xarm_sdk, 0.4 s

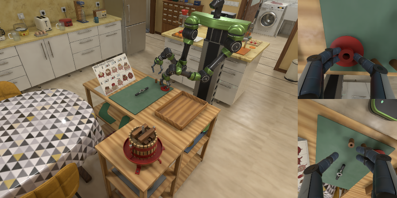R 460 -333 894, 17 -5 -98, -43 89 -12, 42, tips 0 -31 145, 12 29 146, -12 29 146. L 502 -182 798, 0 1 -100, -8 -100 -1, 28, tips 0 22 145, 12 -23 147, -12 -23 147. Base. Camera 1835 722 1844, -61 -51 -60, -65 76 2
right.set_servo_cartesian([460.5, -333.3, 893.9, -173.2, 7.5, -153.2])
right.set_gripper_position(286)
right.move_thumb(0.0, -30.5, 145.5)
right.move_index(11.5, 29.2, 146.5)
right.move_middle(-11.5, 28.9, 146.1)
left.set_servo_cartesian([502.4, -182.1, 798.0, -179.4, 0.1, -4.7])
left.set_gripper_position(189)
left.move_thumb(0.0, 21.7, 144.7)
left.move_index(11.5, -23.4, 146.7)
left.move_middle(-11.5, -23.3, 146.7)
base.move(0.0, 0.0, 0.0)

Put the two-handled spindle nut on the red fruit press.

right.set_servo_cartesian([496.8, -330.0, 888.1, -174.7, 6.6, -157.2])
right.set_gripper_position(440)
right.move_thumb(0.0, -41.6, 145.4)
right.move_index(11.5, 40.8, 146.4)
right.move_middle(-11.5, 41.0, 146.0)
left.set_servo_cartesian([523.8, -157.2, 858.3, -179.5, -0.1, -1.1])
left.set_gripper_position(91)
left.move_thumb(0.0, -3.9, 132.9)
left.move_index(11.5, -0.3, 138.1)
left.move_middle(-11.5, 0.0, 138.1)
base.move(0.0, 0.2, 0.0)
